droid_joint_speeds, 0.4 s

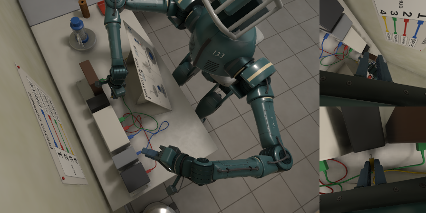R joints 100 34 -118 99 -98 63 -105, 508 -160 72, 22 -3 -98, -13 -99 1, 10. L joints 97 59 -79 90 122 -57 -127, 567 206 352, 43 -72 -55, 21 -52 83, 19. Torso joints 348. Base. Camera 643 289 1134, -26 -23 -94, -80 59 7

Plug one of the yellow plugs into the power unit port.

[-0.05, -0.02, -0.05, 0.00, -0.11, -0.08, 0.08, 1.00, 0.00, 0.00, 0.00, 0.00, 0.00, 0.00, 0.00, 0.83, -0.002, 0.000, 0.000, 0.000]
